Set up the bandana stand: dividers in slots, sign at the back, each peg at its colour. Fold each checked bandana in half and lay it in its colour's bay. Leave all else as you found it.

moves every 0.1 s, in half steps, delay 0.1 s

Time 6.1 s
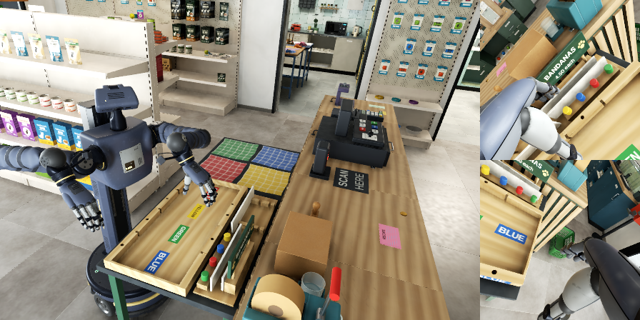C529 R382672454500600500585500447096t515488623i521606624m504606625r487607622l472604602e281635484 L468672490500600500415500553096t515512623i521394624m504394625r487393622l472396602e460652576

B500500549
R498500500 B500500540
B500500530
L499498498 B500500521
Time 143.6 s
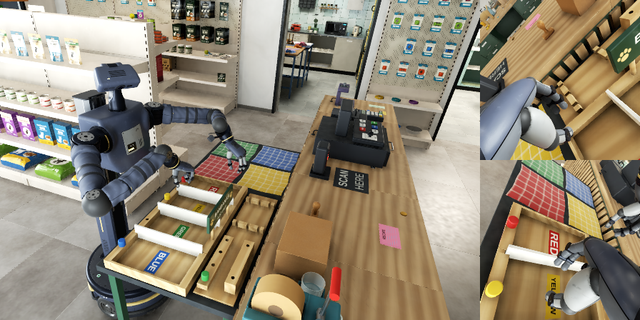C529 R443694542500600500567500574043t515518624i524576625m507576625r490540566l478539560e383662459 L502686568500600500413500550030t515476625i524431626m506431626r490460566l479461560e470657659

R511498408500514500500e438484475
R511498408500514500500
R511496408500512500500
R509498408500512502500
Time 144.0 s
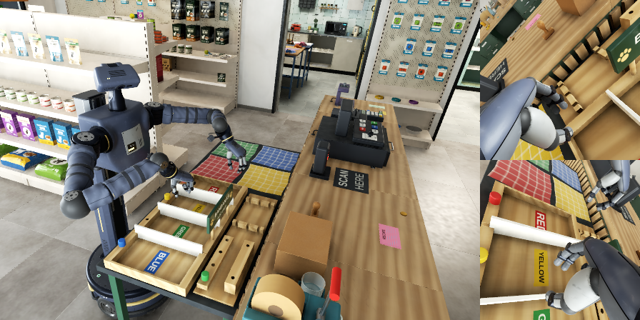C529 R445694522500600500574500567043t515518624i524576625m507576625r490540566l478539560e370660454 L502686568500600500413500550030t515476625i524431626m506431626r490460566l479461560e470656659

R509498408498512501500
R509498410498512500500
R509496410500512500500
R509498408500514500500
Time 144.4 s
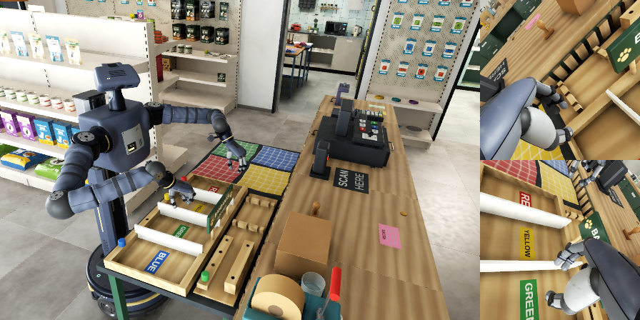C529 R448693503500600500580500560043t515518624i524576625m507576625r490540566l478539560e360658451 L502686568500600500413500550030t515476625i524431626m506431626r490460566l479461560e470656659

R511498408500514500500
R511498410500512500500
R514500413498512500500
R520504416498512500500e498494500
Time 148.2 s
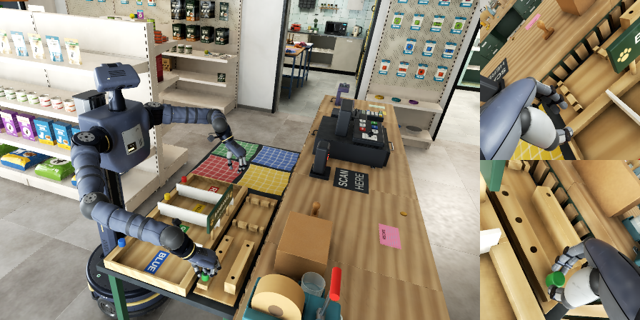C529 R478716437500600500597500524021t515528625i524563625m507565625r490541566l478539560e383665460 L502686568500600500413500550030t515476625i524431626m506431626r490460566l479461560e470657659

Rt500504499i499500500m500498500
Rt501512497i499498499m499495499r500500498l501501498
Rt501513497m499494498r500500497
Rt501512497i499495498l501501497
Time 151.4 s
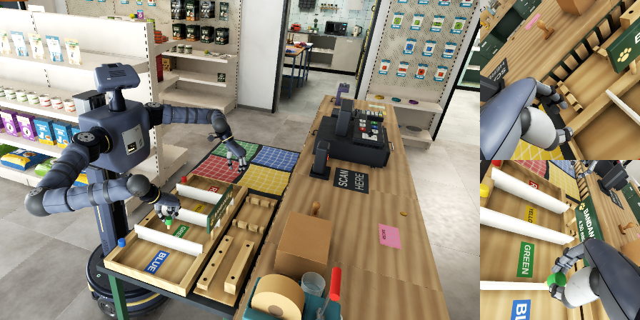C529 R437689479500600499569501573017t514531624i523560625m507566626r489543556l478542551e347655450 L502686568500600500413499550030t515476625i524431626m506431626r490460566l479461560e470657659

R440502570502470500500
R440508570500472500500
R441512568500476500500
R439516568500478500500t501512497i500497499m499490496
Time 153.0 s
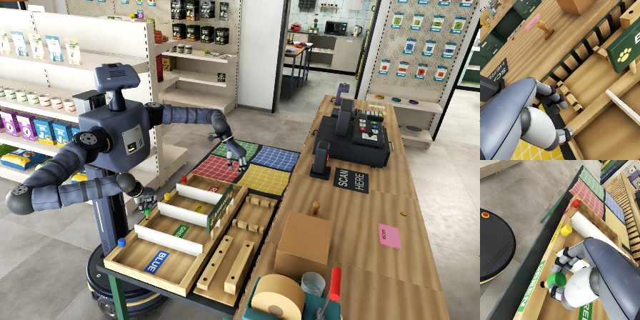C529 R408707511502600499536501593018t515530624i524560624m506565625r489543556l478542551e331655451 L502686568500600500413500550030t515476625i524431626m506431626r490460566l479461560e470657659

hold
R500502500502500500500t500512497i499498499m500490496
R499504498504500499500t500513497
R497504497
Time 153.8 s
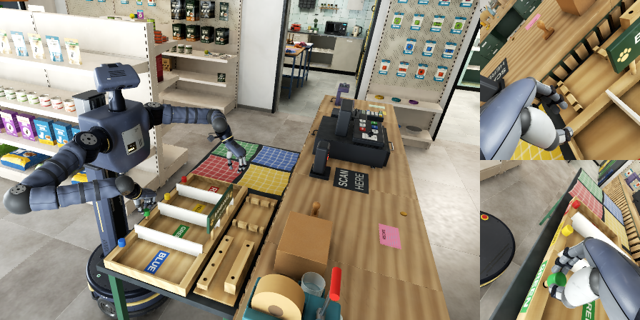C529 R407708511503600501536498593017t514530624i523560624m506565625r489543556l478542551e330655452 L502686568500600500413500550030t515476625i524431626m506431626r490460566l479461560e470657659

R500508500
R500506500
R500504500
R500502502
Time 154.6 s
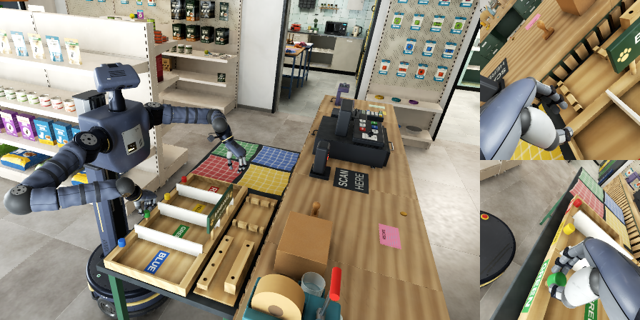C529 R407710511503600501536498593017t514530624i523560624m506565625r489543556l478542551e330656452 L502686568500600500413500550030t515476625i524431626m506431626r490460566l479461560e470657659

R500504500
R500506500
R500510500
R500510500
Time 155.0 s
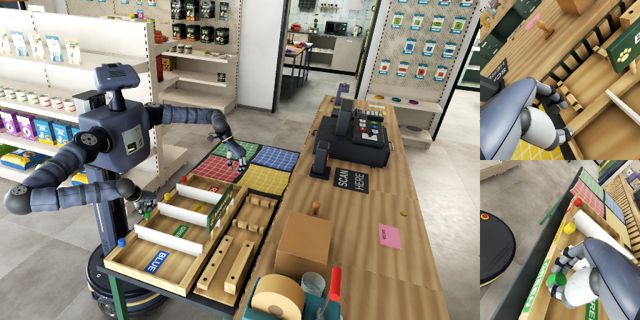C529 R407711511503600501536498593017t514530624i523560624m506565625r489543556l478542551e330656452 L502686568500600500413500550030t515476625i524431626m506431626r490460566l479461560e470657659

R500512500
R500512502
R500512502
R500510500
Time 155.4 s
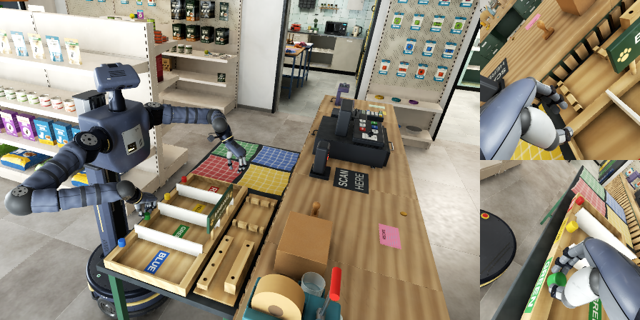C529 R407714511502600501536498593017t514530624i523560624m506565625r489543556l478542551e330656452 L502686568500600500413500550030t515476625i524431626m506431626r490460566l479461560e470657659

R500510500
R500508500
R500506500t500514496m500489496
Rt500515495i500497499
hold
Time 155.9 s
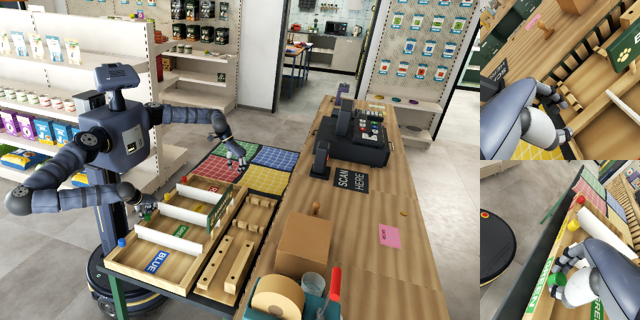C529 R407715511503600501536498593017t515530624i524560624m506565625r489543556l478542551e330657452 L502686568500600500413500550030t515476625i524431626m506431626r490460566l479461560e470657659

hold
Rt500508498i500499500m500494498
Rt500500501i499500500m500499500
Rt500498500i500502500m500501500
Rt500498500i500503500m500503500
Rt500497499i500504500m500504500
Rt500493500i500508501m500507500r500499502l500499501
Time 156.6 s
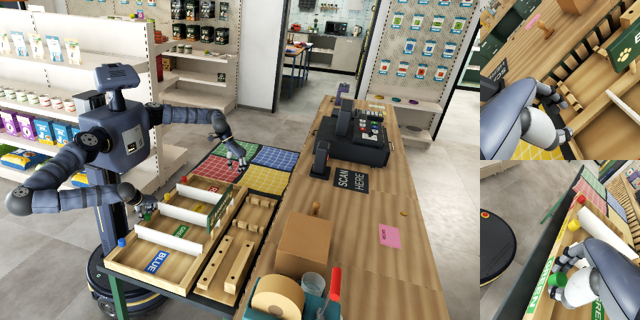C529 R407716511503600501536498593021t515528624i524561624m506567625r489543556l478542551e330657452 L502686568500600500413500550030t515476625i524431626m506431626r490460566l479461560e470657659

Ri500508501m500505500r501497503l500500503
Ri500507501m500502500r500498506l500499503
Rr500499504l501497504
Rr500500503l501498505
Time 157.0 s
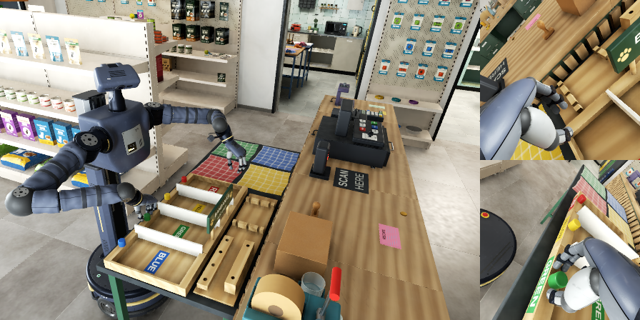C529 R407716511503600501536498593035t515521624i524570625m506573625r490540559l478541554e330657452 L502686568500600500413500550030t515476625i524431626m506431626r490460566l479461560e470657659

Ri500501500r500500502l500500503
Rr500500502l500501503
Rr500500502l501500502
Rr500500502l501500501
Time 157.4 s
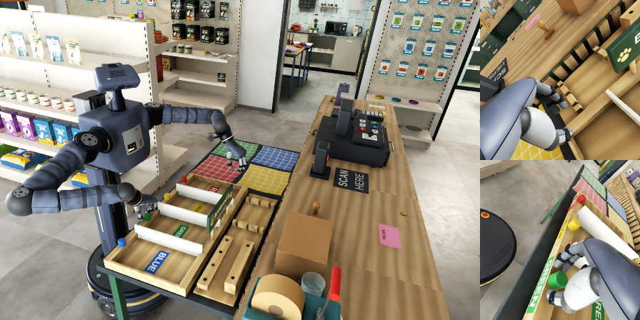C529 R407716511503600501536498593036t514521624i524572625m506572625r490540564l478540559e330657452 L502686568500600500413500550030t515476625i524431626m506431626r490460566l479461560e470657659

Rr500500502l501499501
R500496500
R500490500
R500480500
R500468500
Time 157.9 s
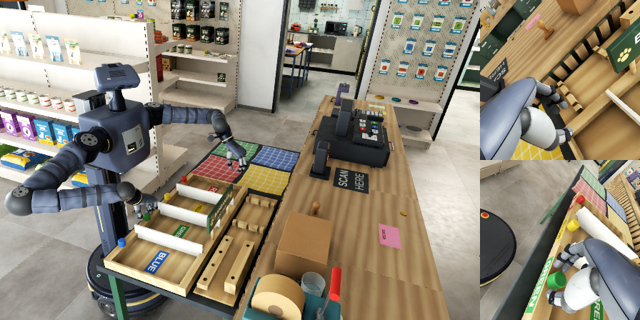C529 R407714511503600501536498593036t514521624i524572625m506572625r490540566l479539560e330657452 L502686568500600500413500550030t515476625i524431626m506431626r490460566l479461560e470657659

R500456500t500492500i500509500m500509500 L498500500t500507500i500493500m500493500
R502450500500502500500t500490500i500510500m500510500 L496500501500498500500t500513500i500487500m500487500
R506450501502504500500 L490502500498498500500
R514458503502510500500 L484504498498496501500i500493499
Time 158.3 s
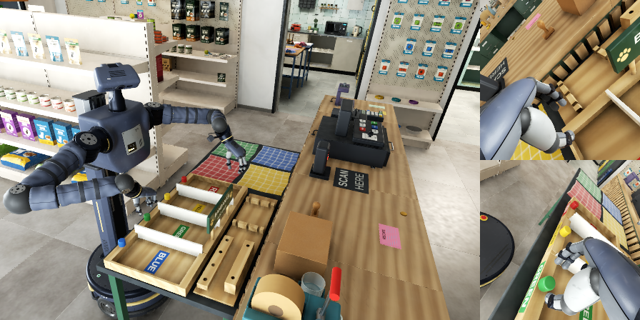C529 R407705511503600501537498593052t514513624i524580625m506580625r490540566l479539560e330655452 L501686568500600500413500549047t515484625i524422626m506422626r490460566l479461560e470657659

R523468506503516503500e517496496 L480504499498494501500
R531480507503522503500e522496495 L478504499496492501500
R539488509503528503500e528506496 L476506498496492501500
R543492510503532503500e531514497 L474506498495492503500
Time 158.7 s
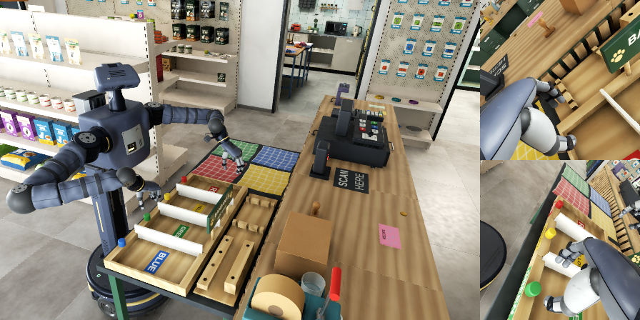C529 R413699512501600503549497587056t514511624i524582625m506582625r490540566l479539560e333654451 L497687567499600497411500545055t515488625i524418625m506418626r490460566l479461560e470657659

R543494510505532503500e533512498 L472504497495492503500
R545494509506532501500e531508497 L472504497496492501500
R545494509506532501500 L474504498496492501500
R543494510503532503500 L474506498497492503500
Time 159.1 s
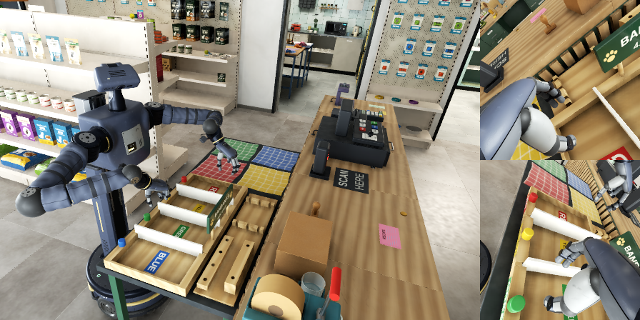C529 R422697514500600507568495573056t514511624i524582625m506582625r490540566l479539560e339656450 L491688567498600494408501540055t515488625i524418625m506418626r490460566l479461560e470659659

R543494510503532503500 L474506498497492503500
R545494509503532503500 L474504498496492501500
R543494508505532503500 L474504498496494501500
R543494510505532503500 L474504498496494501500
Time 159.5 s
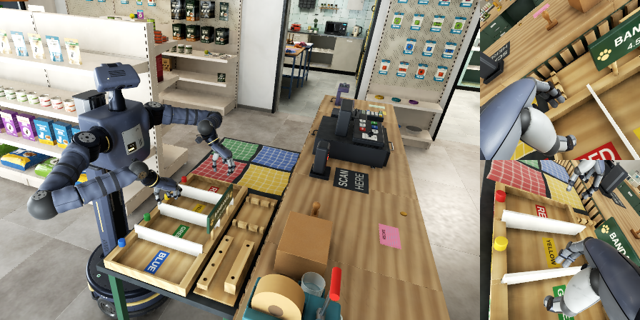C529 R432696516499600510584495555056t514511624i524582625m506582625r490540566l479539560e348658450 L485689566497600491406501534055t515488625i524418625m506418626r490460566l479461560e470660658

R543494510503534503500 L474506498496492501500
R543494510503534503500 L474506498495492503500
R543494510505532503500 L472506497497492503500
R545494511505532503500 L474504498498492501500
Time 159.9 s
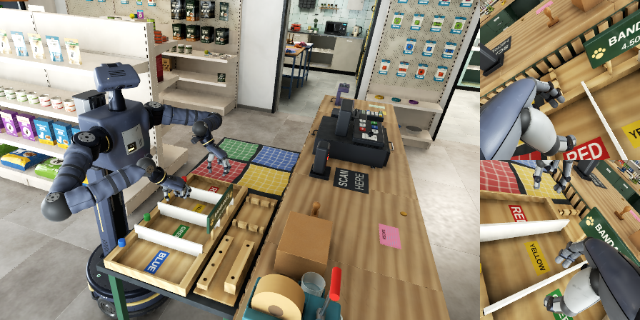C529 R441695519500599513594496533056t514511624i524582625m506582625r490540566l479539560e357661451 L480690565496599487404500529055t515488625i524418625m506418626r490460566l479461560e470662657

R543494510503532503500 L474504498496492501500
R543494508504532501500 L474506498496492501500
R543494510504532501500 L474506498496492501500
R543494510503532503500e552498514 L472504497495492503500
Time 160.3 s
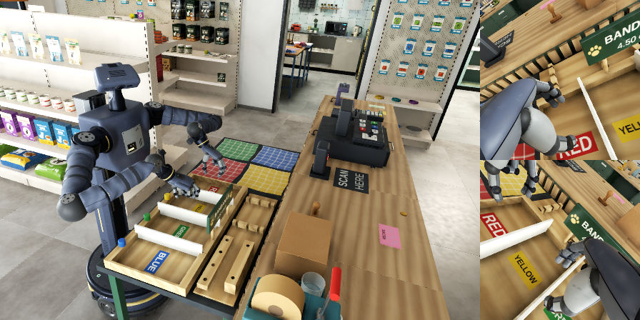C529 R450694521501599517600497509056t514511624i524582625m506582625r490540566l479539560e368663454 L474692565497599484403501523055t515488625i524418625m506418626r490460566l479461560e470664655

R541494510503530503500 L474504498497494503500
R535494506503526503500 L478504499498494501500e502500490
R527496506503520503500 L484504498498494501500
R518498504502514500500 L488502499
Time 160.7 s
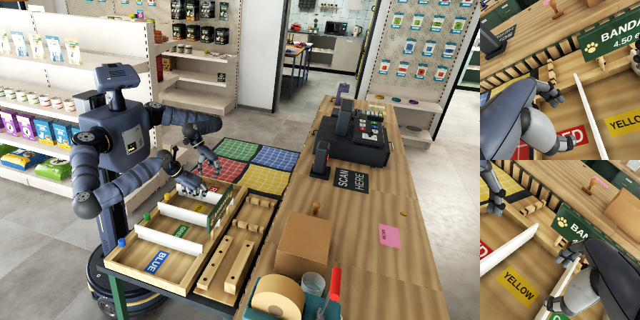C529 R459693523503598519599500489056t514511624i524582625m506582625r490540566l479539560e378662457 L469692564496598481402500518055t515488625i524418625m506418626r490460566l479461560e470665653

R510500502500508500500 L492502498
L496500499
hold
hold
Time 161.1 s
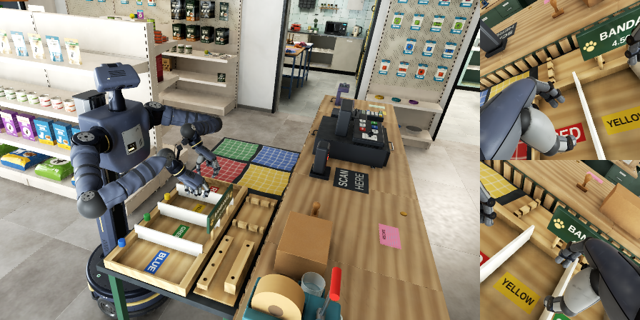C529 R461693523503598519599500484056t514511624i524582625m506582625r490540566l479539560e382663459 L468693564496598481401499517055t515488625i524418625m506418626r490460566l479461560e470665652

B500500498
B500500493
B500500486
B500500477
R499498498 B500500470
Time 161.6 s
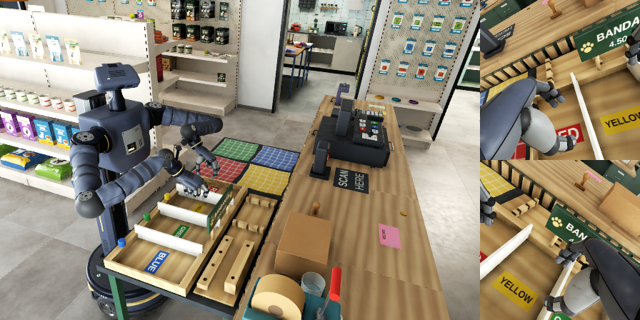C529 R459693522503598519598500482056t514511624i524582625m506582625r490540566l479539560e379663458 L467693562496598481402499519055t515488625i524418625m506418626r490460566l479461560e471665650

L499500498 B500500462
B500500456
R498500500 B500500449
B500500444
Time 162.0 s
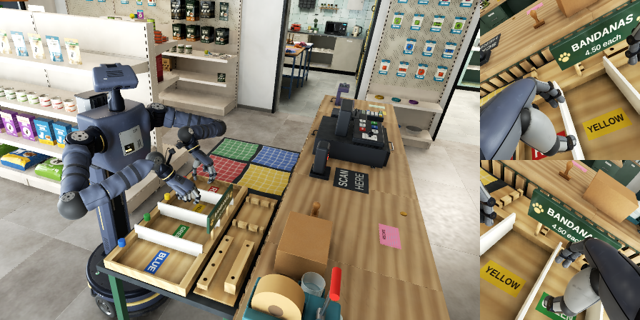C529 R451692510505598519596500472056t514511624i524582625m506582625r490540566l479539560e365663456 L464693550494598481404499529055t515488625i524418625m506418626r490460566l479461560e477665637

B500500438
L499498498 B500500433
B500500428
R499500498500502500500 B500500424
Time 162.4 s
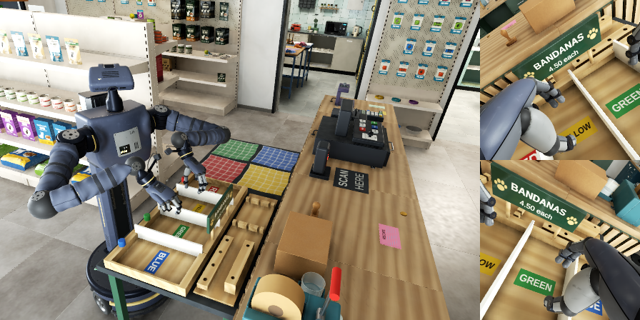C529 R435692494509598517589500455056t514511624i524582625m506582625r490540566l479539560e340663456 L454693530490598483411499546055t515488625i524418625m506418626r490460566l479461560e483665614

B500500421
B500500418
B500500416
B500500415
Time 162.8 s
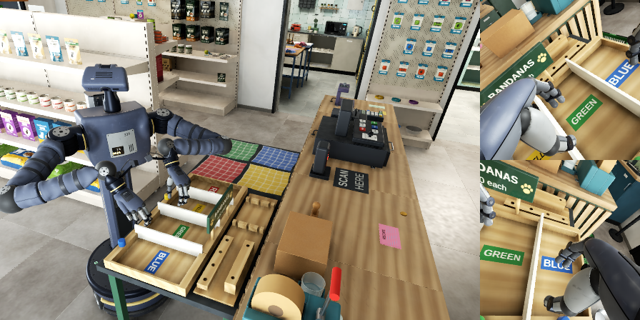C529 R410692477513598515576500435056t514511624i524582625m506582625r490540566l479539560e309663463 L438693508487598486424499565055t515488625i524418625m506418626r490460566l479461560e485665583

B500500415
B500500415
B500500415
B500500416
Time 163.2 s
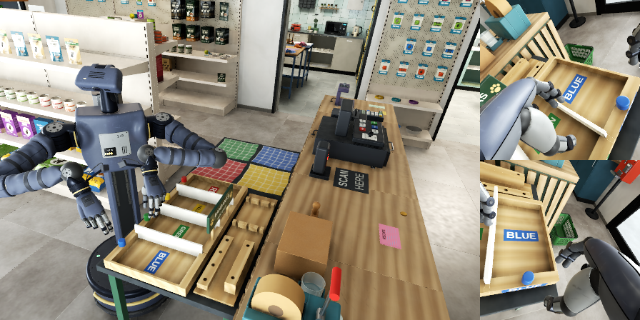C529 R380692467516598511557500418056t514511624i524582625m506582625r490540566l479539560e279663478 L414693490483598489443499582055t515488625i524418625m506418626r490460566l479461560e479665550

B500500419
B500500422
B500500425
B500500429
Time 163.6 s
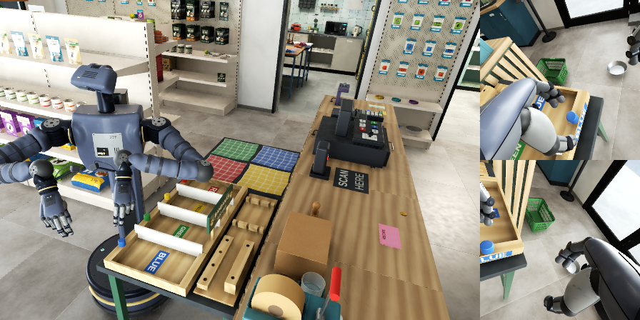C529 R349692464518598507536500407056t514511624i524582625m506582625r490540566l479539560e254663499 L388693478481598494464499593055t515488625i524418625m506418626r490460566l479461560e465665521

B500500435
B500500440
R502500500 B500500446
L502500500 B500500452
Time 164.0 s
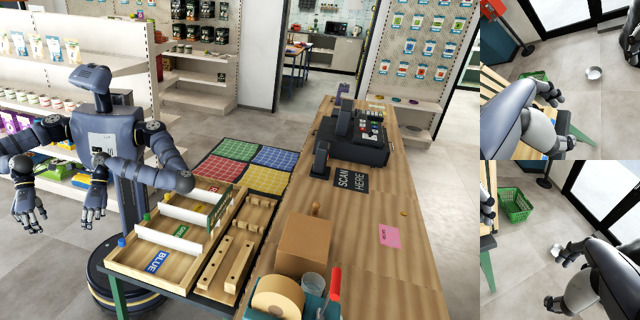C529 R324692467519598503517500401056t514511624i524582625m506582625r490540566l479539560e238663520 L365693474481598497483499599055t515488625i524418625m506418626r490460566l479461560e449665500

R502500500 B500500459
B500500466
L502500500 B500500473
R502500500 B500500480
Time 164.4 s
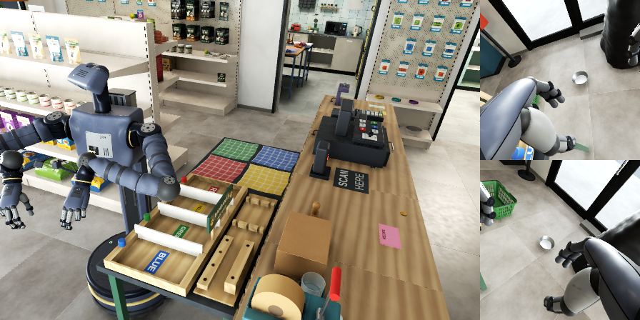C529 R309693472520598501504500400056t514511624i524582625m506582625r490540566l479539560e230663535 L350693473480598500496499600055t515488625i524418625m506418626r490460566l479461560e437665489

R502500500500498500500 L502500500 B500500488
R504500499 L502500500
hold
hold
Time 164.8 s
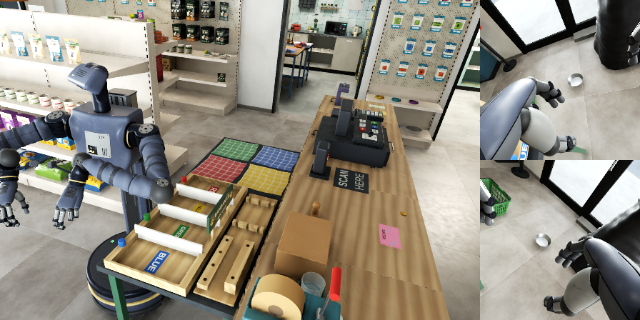C529 R304693474520598500501500400056t514511624i524582625m506582625r490540566l479539560e228663540 L346693473480598501500499600055t515488625i524418625m506418626r490460566l479461560e433665486

hold
hold
hold
B495500500
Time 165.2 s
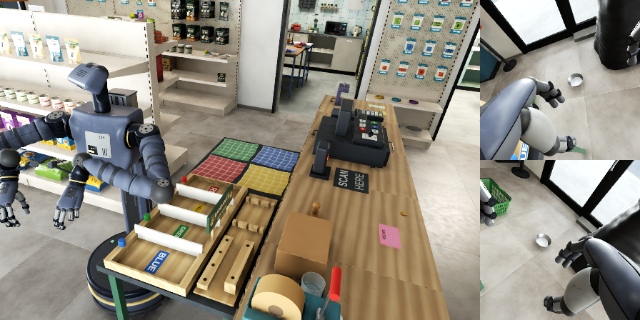C529 R305693473520598500501500400056t514511624i524582625m506582625r490540566l479539560e228663540 L346693473480598501500499600055t515488625i524418625m506418626r490460566l479461560e433665486

B487500500
B478500499
B470500499
B462500499
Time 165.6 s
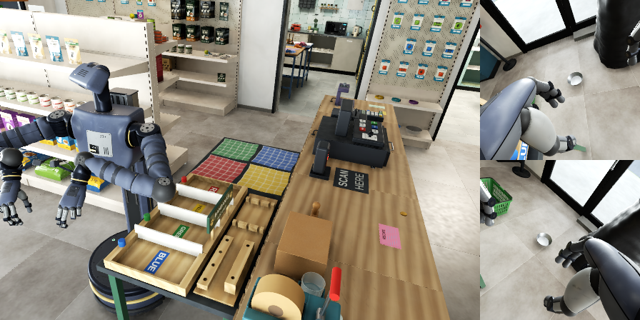C529 R306693478520598501501500400056t514511624i524582625m506582625r490540566l479539560e229663545 L347693477480598501500499600055t515488625i524418625m506418626r490460566l479461560e434665490

B455500499
B448500499
B442500499
B437500499
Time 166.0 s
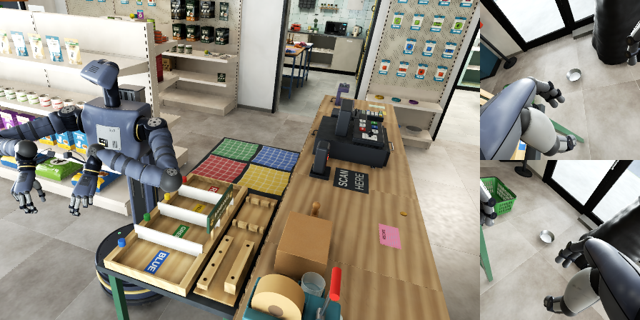C529 R310693496520598500501500400056t514511624i524582625m506582625r490540566l479539560e233663563 L351693496480598501500499600055t515488625i524418625m506418626r490460566l479461560e438665508

B434500499
B431500499
B429500499
B428500499
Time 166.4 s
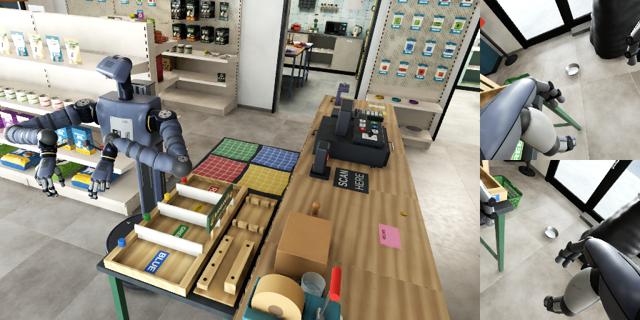C529 R316693524520598500500500400056t514511624i524582625m506582625r490540566l479539560e239663591 L357693523480598501501499600055t515488625i524418625m506418626r490460566l479461560e445665535

B428500499
B429500499
B432500499
B436500499
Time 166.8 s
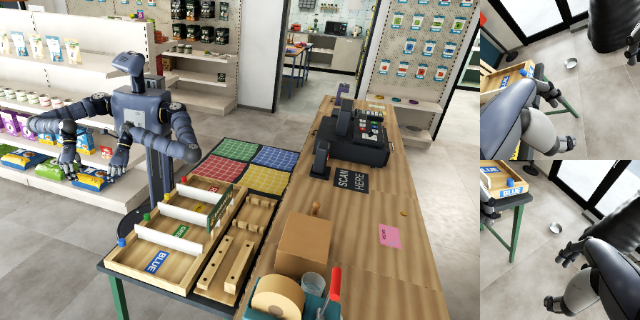C529 R323692554520598500500500400056t514511624i524582625m506582625r490540566l479539560e247663621 L364693553480598501501499600055t515488625i524418625m506418626r490460566l479461560e452665565

B441500499
B446500499
B452500499
B458500499
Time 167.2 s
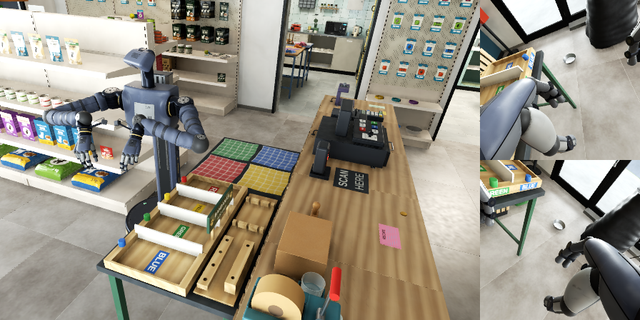C529 R329692579520598500500500400056t514511624i524582625m506582625r490540566l479539560e253663646 L370693578480598501501499600055t515488625i524418625m506418626r490460566l479461560e457665590

B466500500
B475500500
B483500500
B492500500
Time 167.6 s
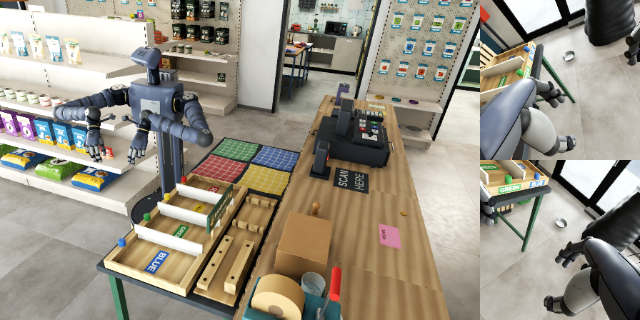C529 R333692594520598500500500400056t514511624i524582625m506582625r490540566l479539560e256663661 L374692593480598501501500600055t515488625i524418625m506418626r490460566l479461560e461665604

B498500503
B501500510
B500500519
B500500528
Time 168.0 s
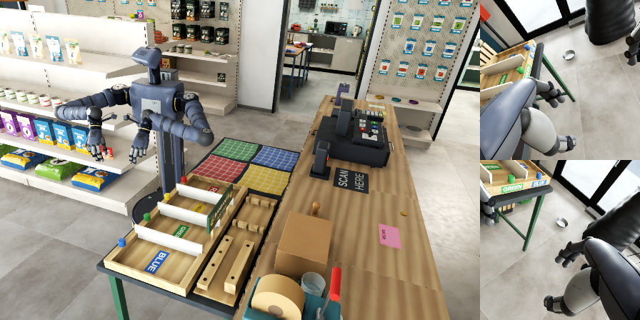C529 R334693595520598500500500400056t514511624i524582625m506582625r490540566l479539560e257663662 L375693595480598501500499600055t515488625i524418625m506418626r490460566l479461560e462665607

R504498501 B500500536
L504500501 B500500544
B500500552
R502500500 B500500559
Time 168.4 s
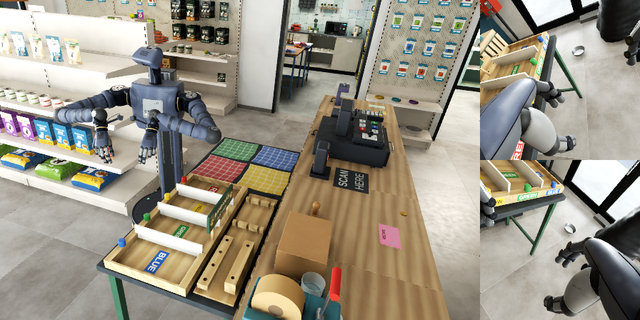C529 R346692591520598502511500401056t514511624i524582625m506582625r490540566l479539560e263663649 L387693595480598499490499600055t515488625i524418625m506418626r490460566l479461560e473665616

B500500565
B500500569
R502500500 B500500574
B500500578
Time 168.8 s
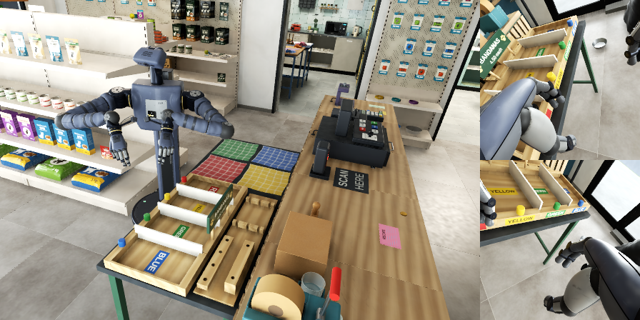C529 R370693586519598506529500404056t514511624i524582625m506582625r490540566l479539560e277663628 L409693597481598495472499596055t515488625i524418625m506418626r490460566l479461560e489665634

B500500581
L501498502 B500500583
B500500584
B500500585
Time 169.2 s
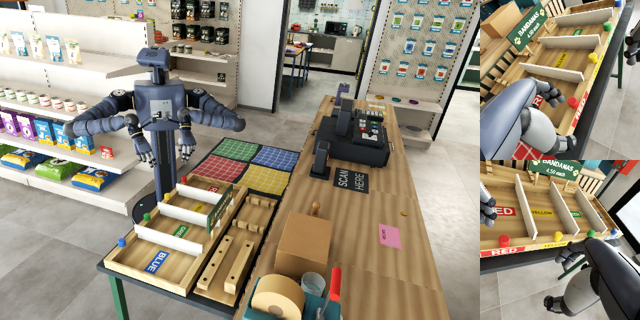C529 R400693587517598510551500414056t514511624i524582625m506582625r490540566l479539560e300663605 L436693607483598491450499587055t515488625i524418625m506418626r490460566l479461560e505665662

L500500500 B500500584
B500500582
B500500579
B500500575
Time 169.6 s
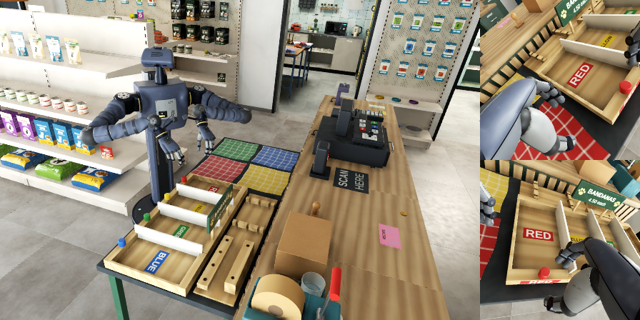C529 R431693595514598514570500429056t514511624i524582625m506582625r490540566l479539560e329663588 L460693623485598487430499572055t515488625i524418625m506418626r490460566l479461560e514665694

B500500570
B500500565
B500500559
B500500552
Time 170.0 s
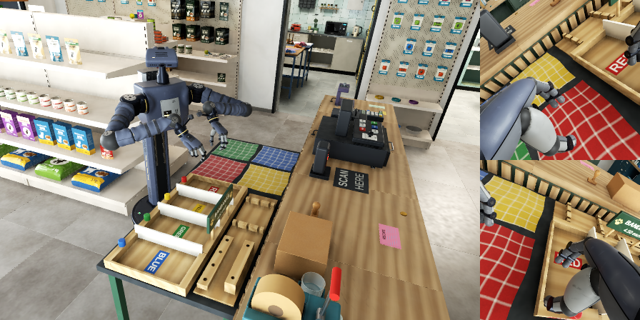C529 R454693608511598516584500445056t514511624i524582625m506582625r490540566l479539560e356663580 L477693642488598484417499555055t515488625i524418625m506418626r490460566l479461560e515665722

B500500544
L499500498 B500500537
R499500498 B500500529
B500500520
